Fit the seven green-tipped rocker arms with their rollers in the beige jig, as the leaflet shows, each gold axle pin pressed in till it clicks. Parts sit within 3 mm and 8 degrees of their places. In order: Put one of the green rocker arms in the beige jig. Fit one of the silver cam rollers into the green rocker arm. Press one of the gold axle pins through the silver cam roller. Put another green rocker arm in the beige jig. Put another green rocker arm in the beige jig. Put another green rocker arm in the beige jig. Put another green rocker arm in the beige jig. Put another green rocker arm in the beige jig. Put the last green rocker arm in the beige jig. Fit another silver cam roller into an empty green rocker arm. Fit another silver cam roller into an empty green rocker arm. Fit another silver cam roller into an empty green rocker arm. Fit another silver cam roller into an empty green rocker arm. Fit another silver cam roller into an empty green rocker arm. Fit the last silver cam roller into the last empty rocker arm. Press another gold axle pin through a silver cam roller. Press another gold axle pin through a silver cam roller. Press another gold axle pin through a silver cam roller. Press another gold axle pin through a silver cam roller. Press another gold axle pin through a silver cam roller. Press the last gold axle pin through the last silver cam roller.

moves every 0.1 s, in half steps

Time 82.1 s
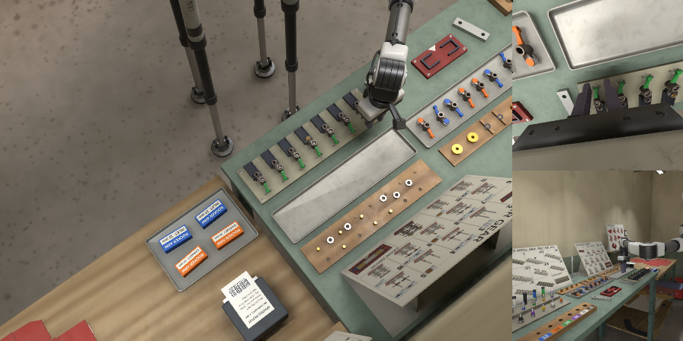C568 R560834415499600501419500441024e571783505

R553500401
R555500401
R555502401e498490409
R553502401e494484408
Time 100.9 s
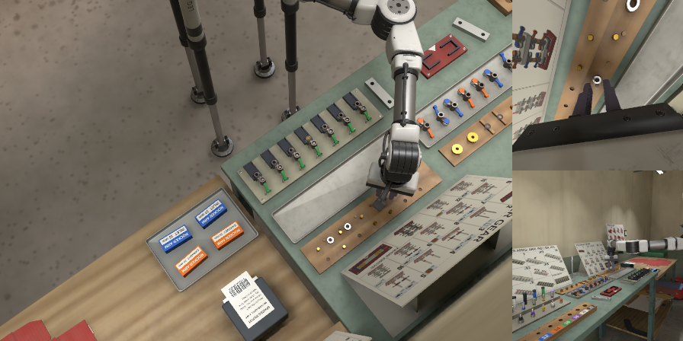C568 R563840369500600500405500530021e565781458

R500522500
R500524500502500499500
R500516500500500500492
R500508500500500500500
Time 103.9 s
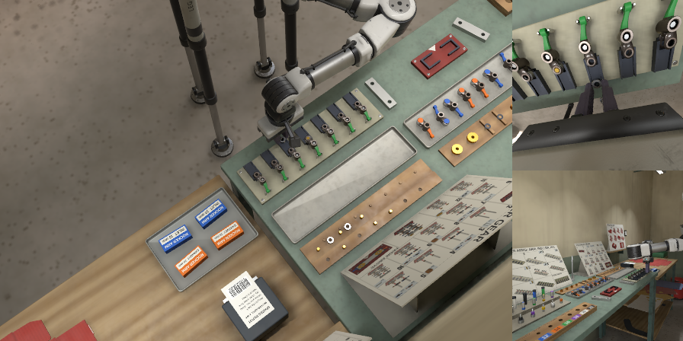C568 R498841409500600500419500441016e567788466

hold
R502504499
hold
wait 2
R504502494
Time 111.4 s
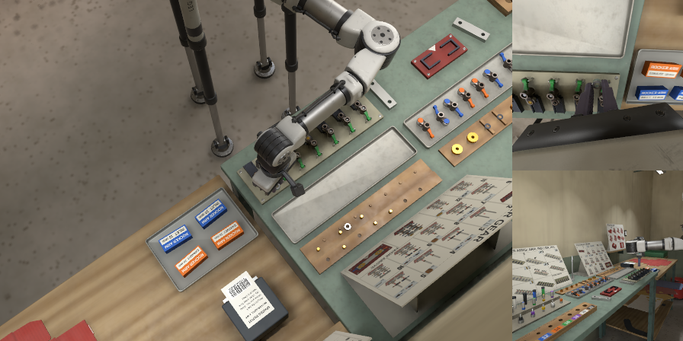C568 R492834375500600500436500423016e554783440

R421502579502528499500e493510492
R429512572501528502500e493508492
R441522560501526502500
R463528537501518502500
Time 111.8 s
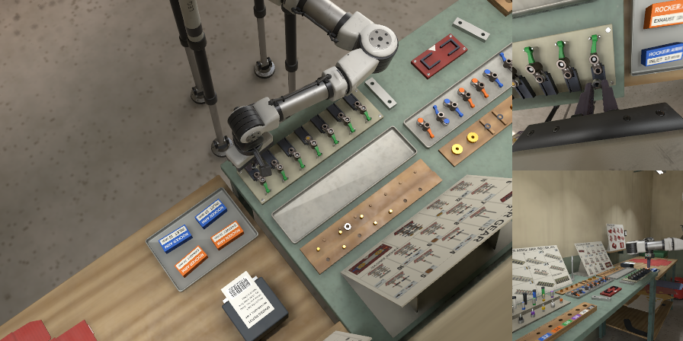C568 R478837389500600500423500437016e553785439

R483528517502512499500
R497522503
R499512498
R499506498
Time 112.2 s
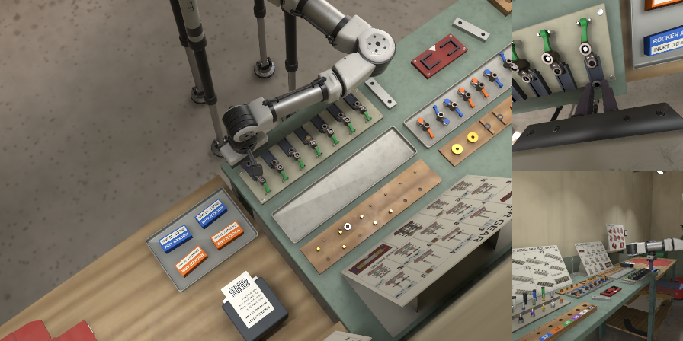C568 R476841392501600500419501441016e552787438

R500504500
hold
hold
hold
R502500495
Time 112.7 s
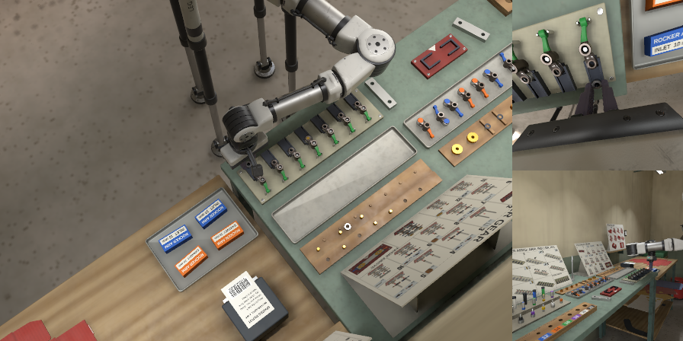C568 R476841392500600500419501441016e552788438

R508502488
R514502480
R520502473
R521502471
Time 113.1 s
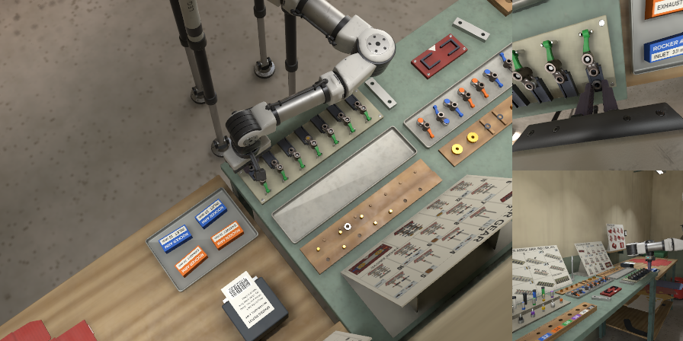C568 R478841388500600501419501441016e552788438

R520502473
R515502482
R508502488
hold
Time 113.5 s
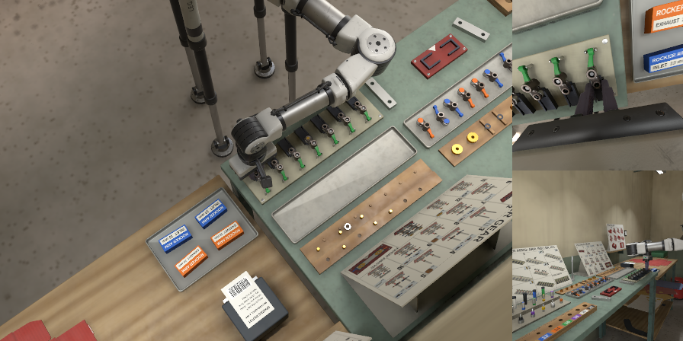C568 R481841384500600500419501441016e552788438

R501502497
hold
hold
R500502500500500500508
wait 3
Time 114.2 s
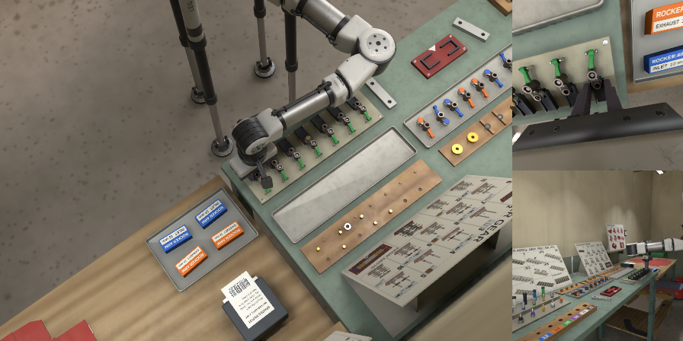C568 R482841384500600500419501441024e552788438

R502494499
R501478497
R519466489500502500500e508478505
R545464472498506501500e513472512
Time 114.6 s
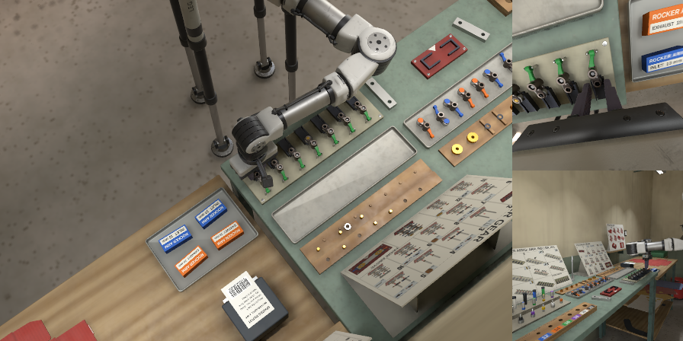C568 R483838383500600500419500441024e553786438

R574474457500512500500e518474519
R587488446500522500500e516488520
R595496441500528500500e513492517
R597500440500530500500e513490517
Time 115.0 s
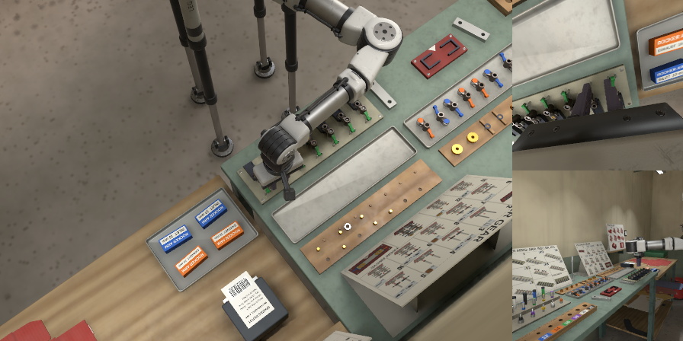C568 R497835375500600500413500450024e556782442

R600500441500530500500e508488510
R600500441498532501500e503490503
R597500440498532501500e499492496
R597500440497532499500e494492489
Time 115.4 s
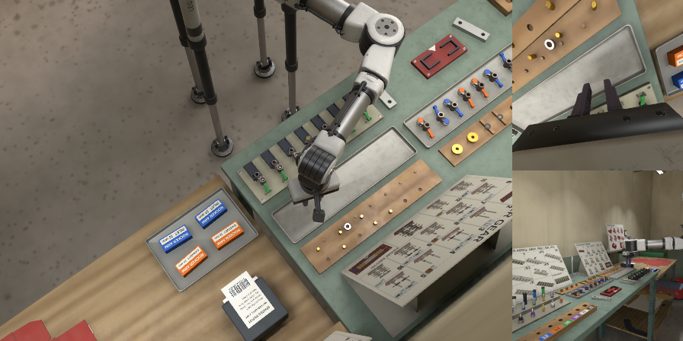C568 R517834363499600500405500470024e557780443

R594504443499532498500e489490483
R589508447499532498500
R569514457500526500500
R545516471497518499500
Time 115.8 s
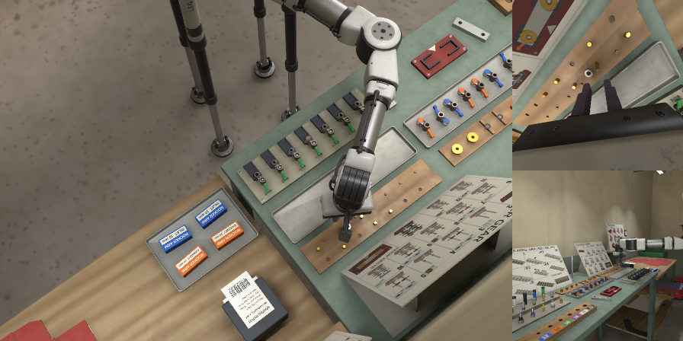C568 R536836352499600501400500493024e554779439

R522516485497512499500
R509514495
R501510497
hold
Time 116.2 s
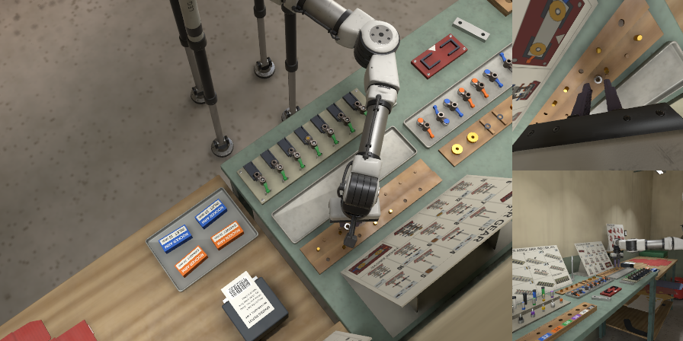C568 R539838350500600500400500498024e553781438

R498502501
hold
hold
hold
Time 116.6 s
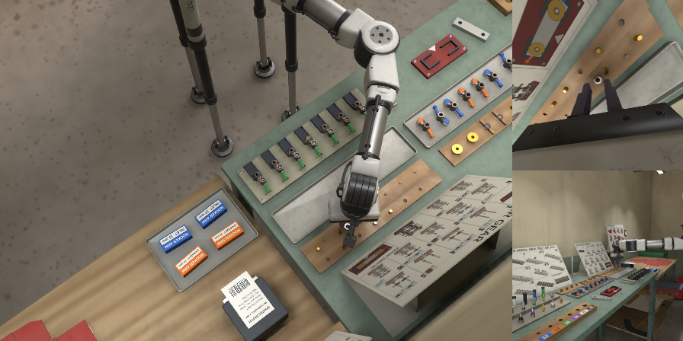C568 R539839350500600500400500498024e554781438

R499510498
R499518498
R499522498
R500520500
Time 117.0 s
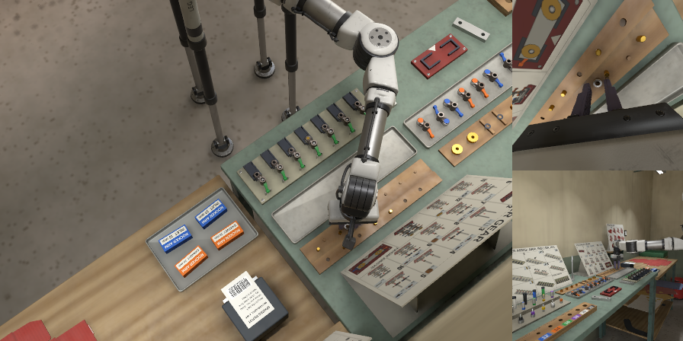C568 R539842350500600500400500498024e553782438

R500514500
R500508500
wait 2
R500500500500500500489
hold
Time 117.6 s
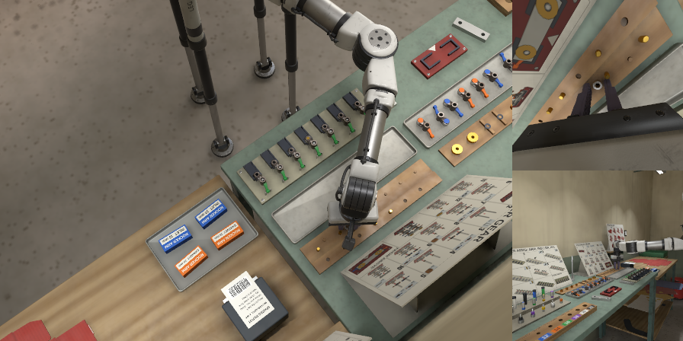C568 R539844350500600500400500498024e553784438

hold
hold
hold
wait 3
R500486500
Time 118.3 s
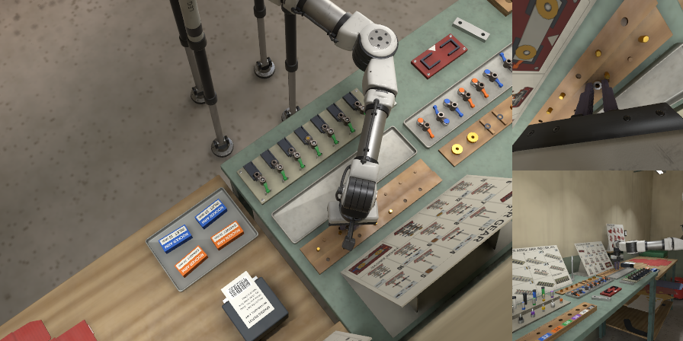C568 R539844350500600500400500498016e553784438

R495470504e505478502
R482454520500496500500
R463452537500492500500
R442464556500486500500
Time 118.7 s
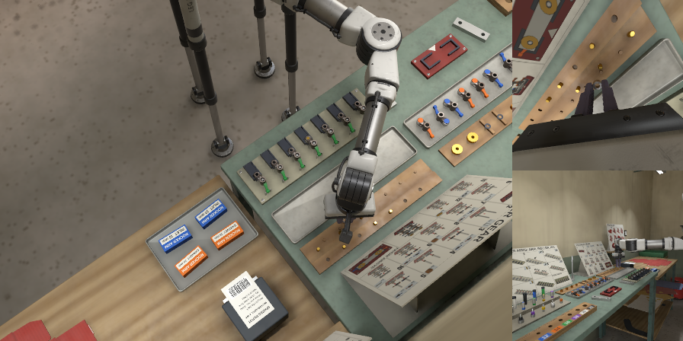C568 R536836353500600500400500495016e555780441

R428484570502480499500
R421498579503476501500e522506537
R418500582503474501500e519506533
R419500580501472502500e514506527
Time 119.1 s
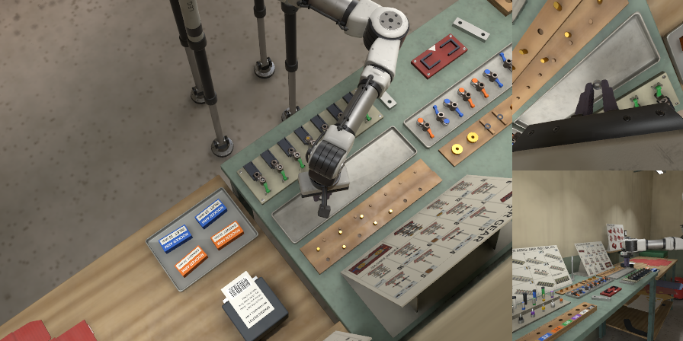C568 R523834366500600500402500483016e560780448

R417502580501472502500e510510520
R419502580503472501500
R417502580503472501500
R419500580502472499500
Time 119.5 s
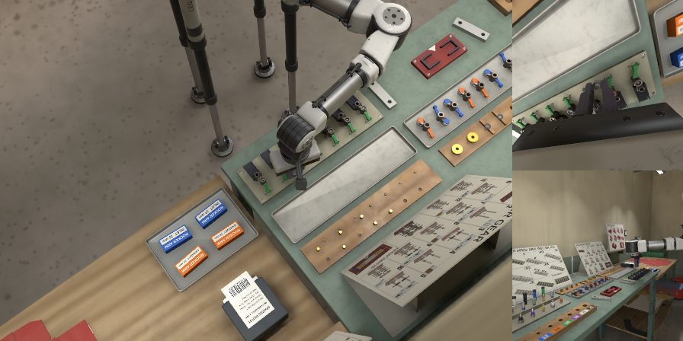C568 R504834383500600500408500462016e562782452

R421502579500472500500e497508499
R428510570500474500500e496510495
R439522559501476502500e493518494
R461528538503480501500e493522494
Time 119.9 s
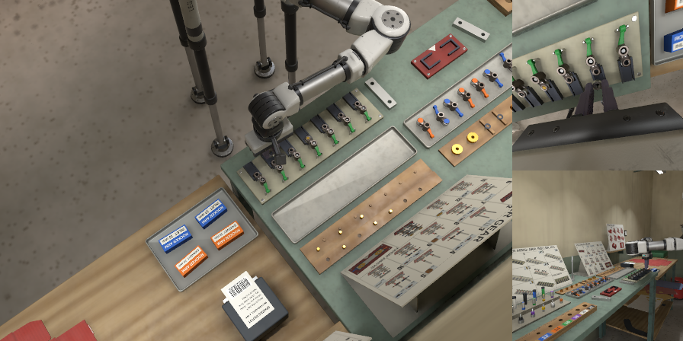C568 R490836397501600499416500446016e561785451

R483528517503488501500e497518499
R497522503e498512501
R500514500500498500500e501504502
R499506498e500502500
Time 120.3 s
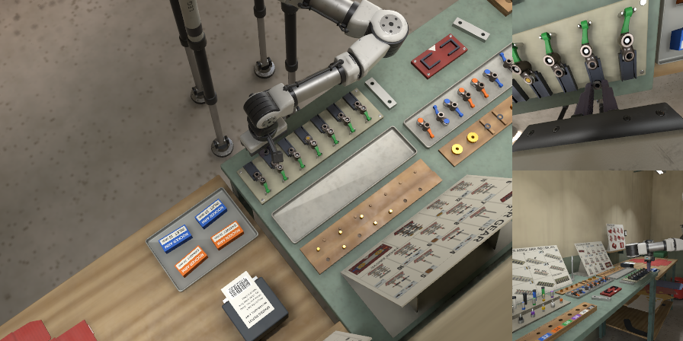C568 R488840400500600500419500441016e561787451

R500504500
hold
hold
R502502495
